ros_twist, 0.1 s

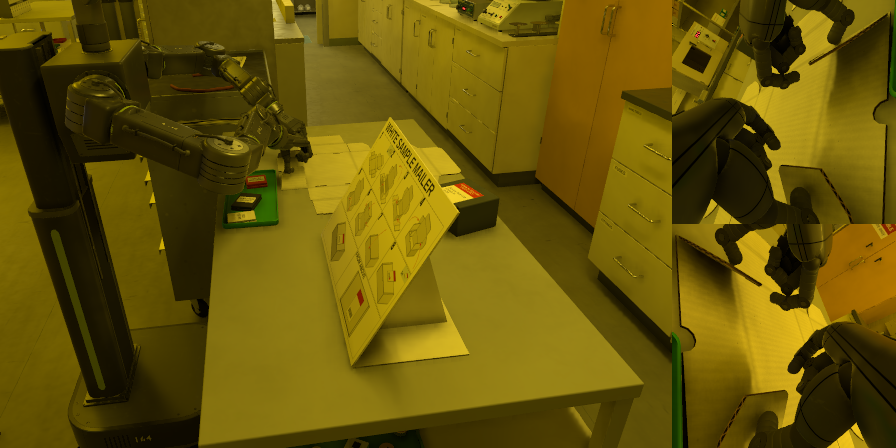R 507 -2 35, 27 -4 -96, 69 71 16, 26, tips 17 12 90, 13 65 91, 5 37 62, -8 34 56, -17 33 50. L 508 111 37, 26 2 -96, -66 73 -16, 26, tips 17 -12 90, 13 -65 91, 5 -37 62, -8 -34 55, -18 -32 50. Base. Camera 404 -1365 621, 12 86 -49, 99 -15 -2

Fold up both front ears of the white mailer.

right_twist: {linear: {x: 0.031, y: -0.136, z: 0.109}, angular: {x: 0.03, y: -0.25, z: 0.49}}
right_gripper: {position: 0.026}
right_thumb: {thumb_x: -0.022, thumb_y: 0.007, thumb_z: 0.004}
right_index: {index_x: 0.000, index_y: 0.000, index_z: 0.000}
right_middle: {middle_x: 0.000, middle_y: 0.000, middle_z: 0.000}
right_ring: {ring_x: 0.000, ring_y: 0.000, ring_z: 0.000}
right_little: {little_x: 0.000, little_y: 0.000, little_z: 0.000}
left_twist: {linear: {x: 0.026, y: 0.151, z: 0.103}, angular: {x: 0.05, y: -0.26, z: -0.40}}
left_gripper: {position: 0.026}
left_thumb: {thumb_x: -0.020, thumb_y: -0.007, thumb_z: 0.010}
left_index: {index_x: 0.000, index_y: 0.000, index_z: 0.000}
left_middle: {middle_x: 0.000, middle_y: 0.000, middle_z: 0.000}
left_ring: {ring_x: 0.000, ring_y: 0.000, ring_z: 0.000}
left_little: {little_x: 0.000, little_y: 0.000, little_z: 0.000}
cmd_vel: {linear: {x: 0.000, y: 0.000}, angular: {z: 0.00}}
